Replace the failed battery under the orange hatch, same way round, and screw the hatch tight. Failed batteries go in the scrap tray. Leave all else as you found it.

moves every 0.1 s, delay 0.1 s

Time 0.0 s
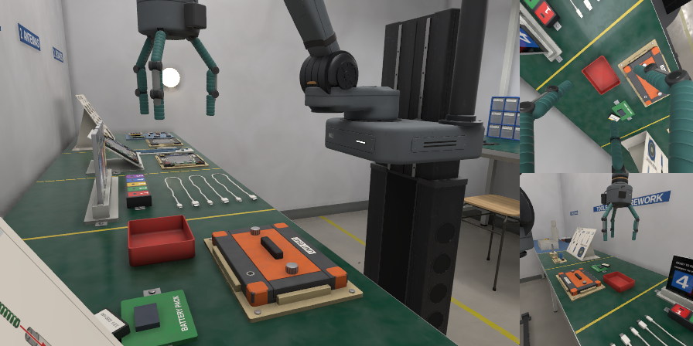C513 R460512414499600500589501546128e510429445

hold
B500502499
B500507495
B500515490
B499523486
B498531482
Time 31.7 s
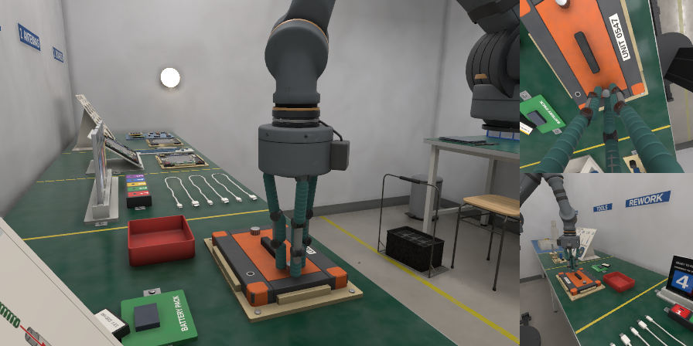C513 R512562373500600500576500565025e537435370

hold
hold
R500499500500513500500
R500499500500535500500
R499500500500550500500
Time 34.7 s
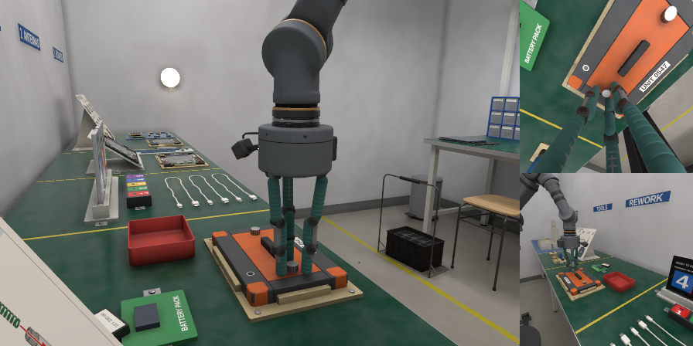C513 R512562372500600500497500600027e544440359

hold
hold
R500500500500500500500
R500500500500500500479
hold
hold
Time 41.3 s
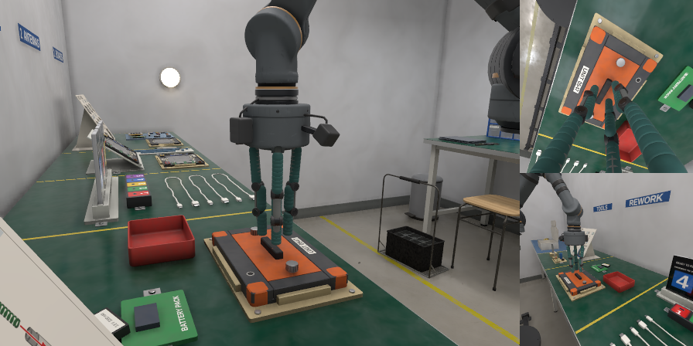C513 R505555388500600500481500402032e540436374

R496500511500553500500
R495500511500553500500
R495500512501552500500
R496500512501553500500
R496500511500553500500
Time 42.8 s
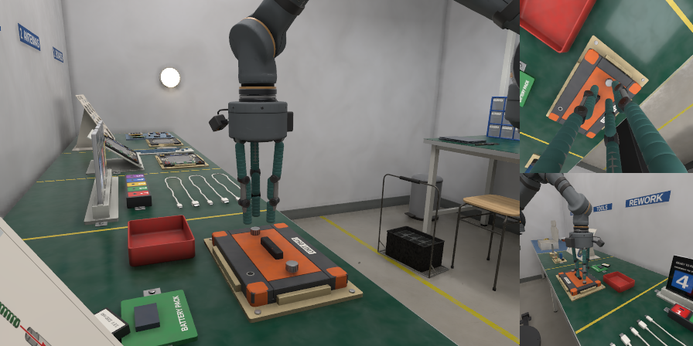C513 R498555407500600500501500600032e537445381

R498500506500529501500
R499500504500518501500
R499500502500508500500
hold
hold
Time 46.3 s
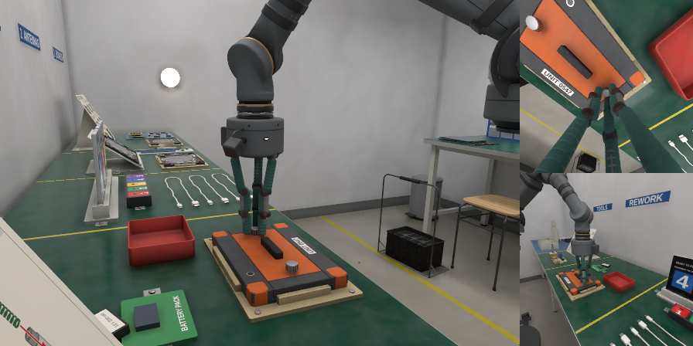C513 R498562409500600500415500447016e533446388

R500500500500445500500
R500500500500445500500
R500500500500445500500
R500500500500445500500
R500501500500444500500
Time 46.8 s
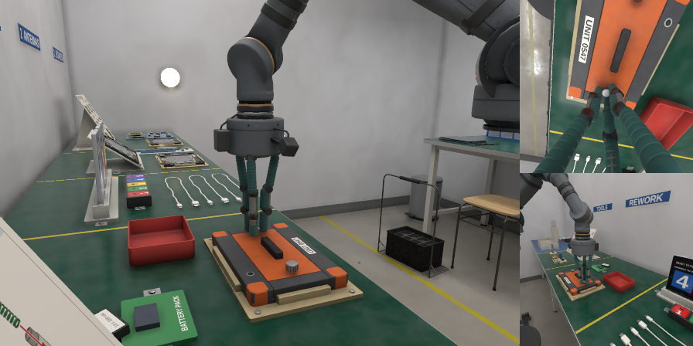C513 R498562409500600500503500400016e533444390

R499501500500445500500
R499501500500445500500
R499501500500444500500
R499501500500444500500
R500501500500445500500
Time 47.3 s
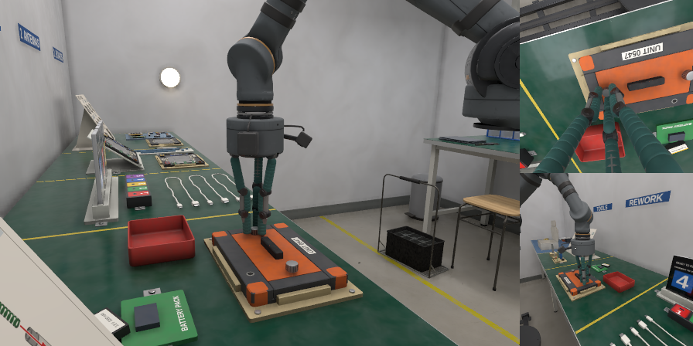C513 R498562409500600500588500453016e533443393

R500501500500445500500
R500501500500445500500
R499501500500449500511
R499501500500468500500
R500500500500488500500
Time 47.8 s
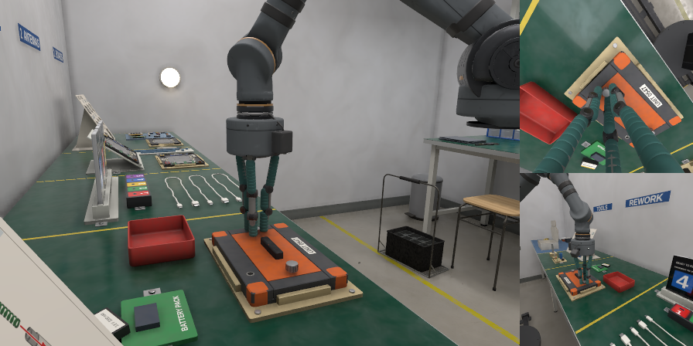C513 R498562409500600500592500540024e533443395

hold
R500500500500504500500
R499500500500524500500e499501494
R500500500500545500500
R500500499501554500500
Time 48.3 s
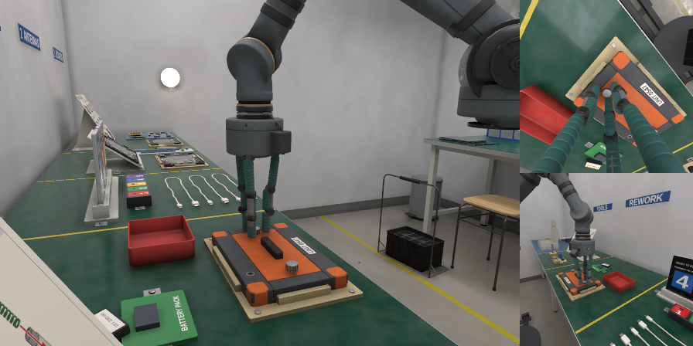C513 R498562409500600499600500508027e533443394

R500500500501555500500
R500500501500555500500
R500500500500555500500
R500500500500555500500
R500500500500555500500
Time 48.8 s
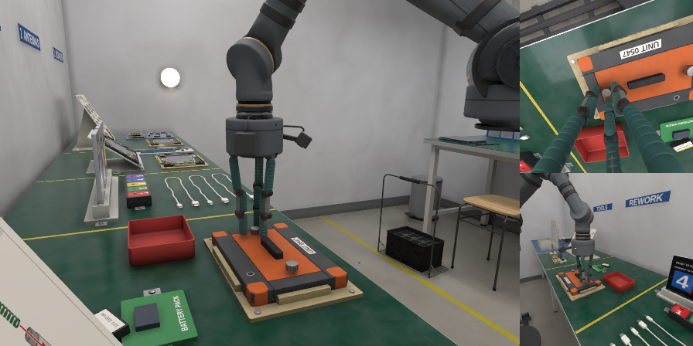C513 R498562409500600500557500418027e533444391

R500500500500556501500
R500500500500556501500
R501500500500555500500
R500500500500554500500
R500500500500555500500
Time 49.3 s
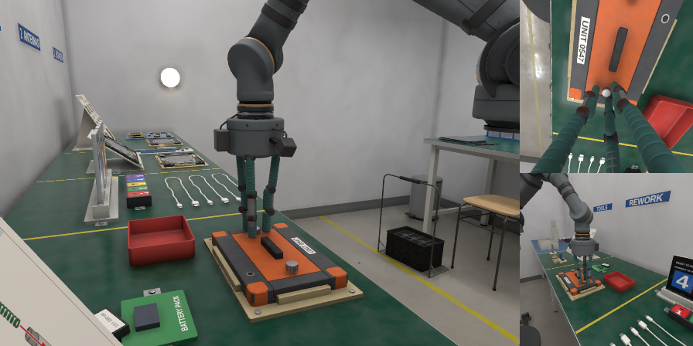C513 R498562409500600500458500409027e533445389

R500500500500556500500
R500500500500556500500
R500500500500555500500
R500500500500555500500
R500500500500555500500
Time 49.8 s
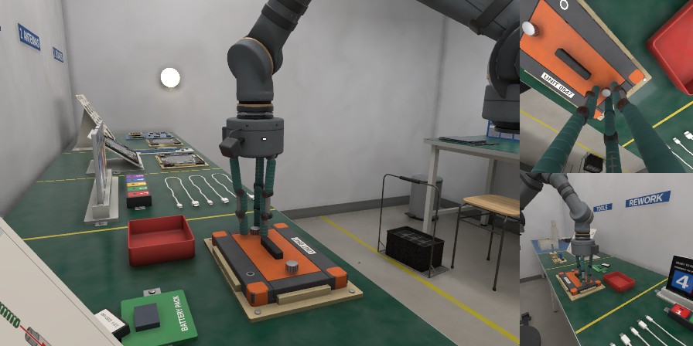C513 R498562409500600500400500492027e534446387

R500500500501555500500
R500500500501555500500
R500500500500555500500e503507493
R500500500500555500500
R500500500501555500500
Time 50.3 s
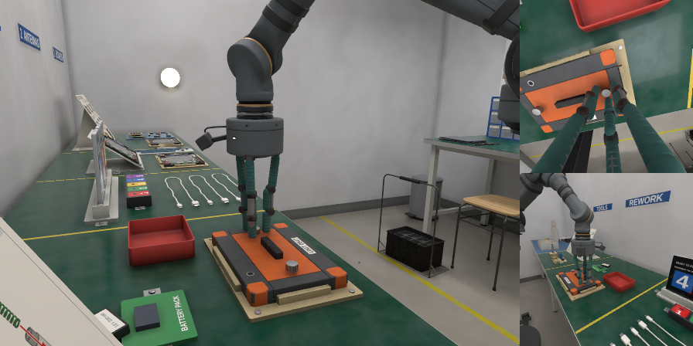C513 R498562409500600499443501582027e535449384

R500500500501555500500
R500500500500555500500
R500500500500552501500
R500500500500532500500
R500500500500511500500
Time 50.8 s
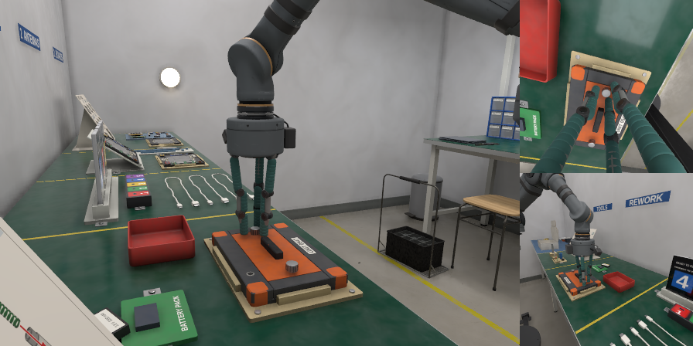C513 R498562409500600500529500596027e536451383

hold
hold
R500500500500499500479
hold
hold
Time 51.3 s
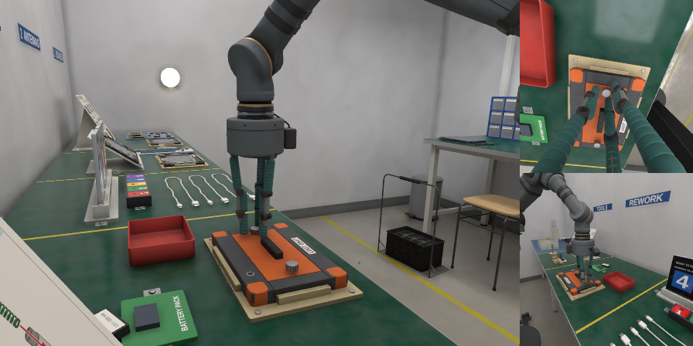C513 R498562409500600500530500595022e536451383

hold
hold
hold
hold
hold
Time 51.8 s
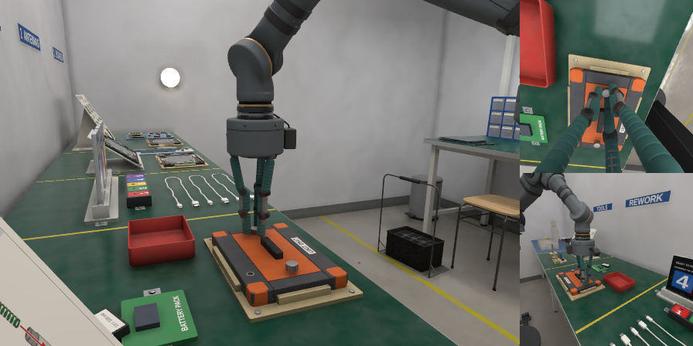C513 R498562409500600500530500595016e536451383

R500500500500496500500
R500500500500477500500
R500500500500456500500
R500500500500447500500
R500500500500445500500
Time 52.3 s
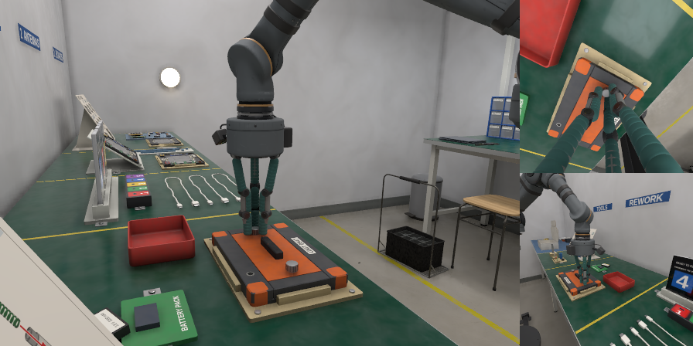C513 R498562409500600500476500597016e535450384

R500500500501445500500
R500500500501445500500
R500500500500445500500
R500500500500445499500
R500500500500445499500
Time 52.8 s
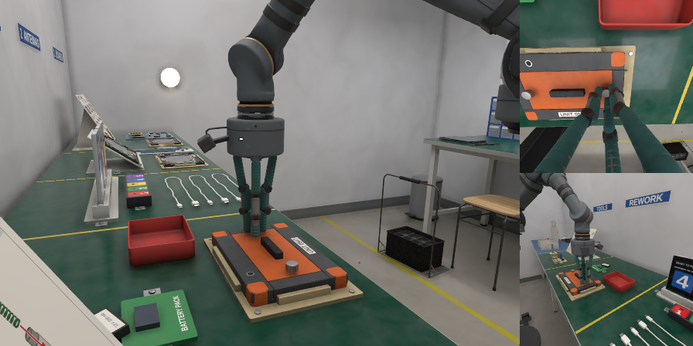C513 R498562409500600500404500528016e534447386

R500500500500444499500
R500500500500445500500
R500500500500445500500
R500500500500445499500
R500500500500445499500
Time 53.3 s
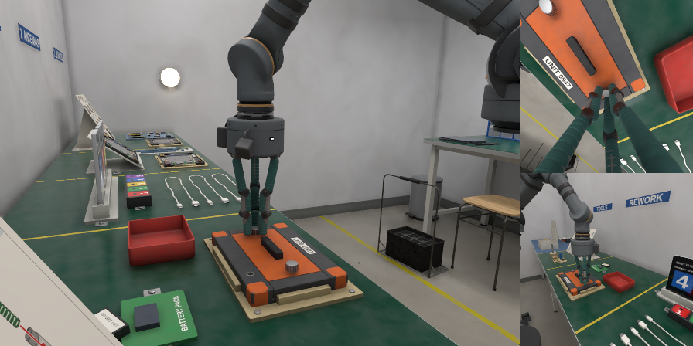C513 R498562409500600500428500430016e533445388

R500500500500445500500
R500500500500445500500
R500500500500445499500
R500500500500444499500
R500500500500445500500
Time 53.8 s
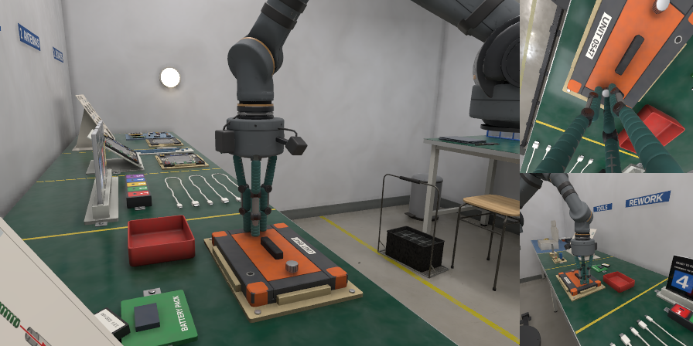C513 R498562409500600500524500403016e533444391

R500500500500445500500
R500500500501445500500
R500500500501445500500
R500500500500445500500
R500500500500444500500e500500501
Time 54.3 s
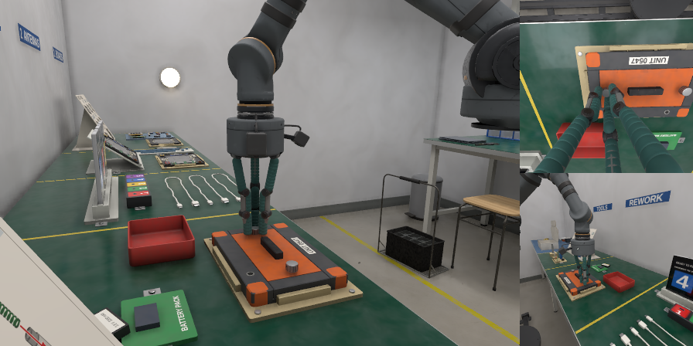C513 R498562409500600500596500472016e533443394

R500500500501445500500
R499500500501449500511
R500500500500468500500
hold
hold
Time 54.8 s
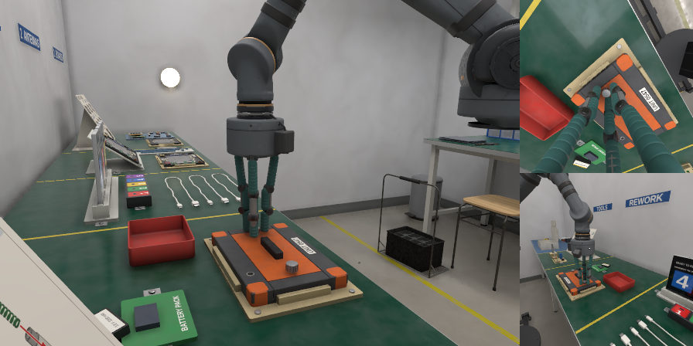C513 R498562409500600500591500541027e533443394

R499500500500504500500
R499500500500523500500
R500500500500544500500
R501500500500554500500
R500500500500556500500
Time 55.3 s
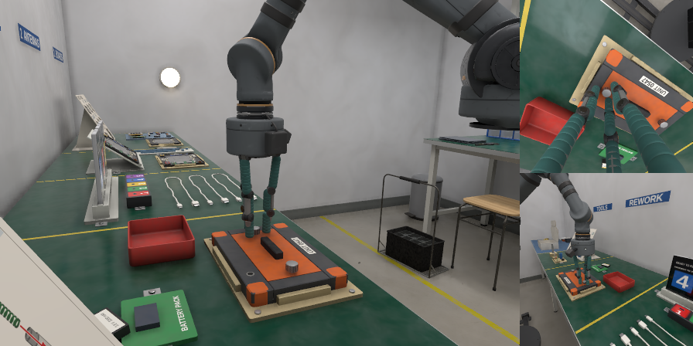C513 R498562409500600500599500487027e533443393

R500500500500555500500
R500501500500555500500
R500500500500556500500
R500500500500555500500
R500500500500555500500
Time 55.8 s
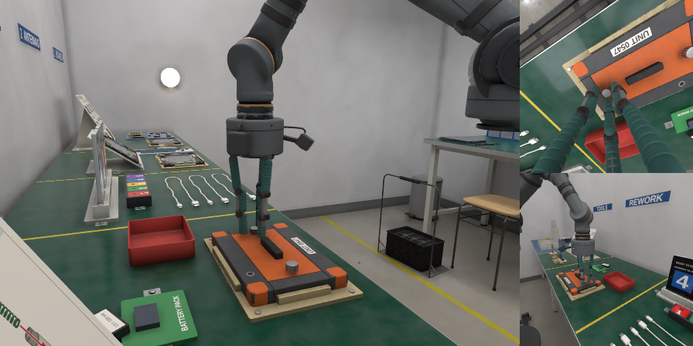C513 R498562409500600500539500408027e533444391

R500500500500555500500
R500500500500555500500
R500500500500555500500
R500500500500555500500
R500500500500555500500
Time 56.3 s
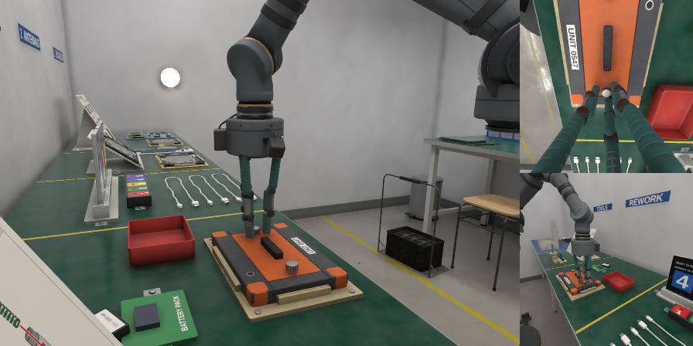C513 R498562409500600500439500420027e533445389

R500500500500555500500
R500500500501555500500
R500500500501556500500e503504491
R500500500500556500500
R500500500500555500500
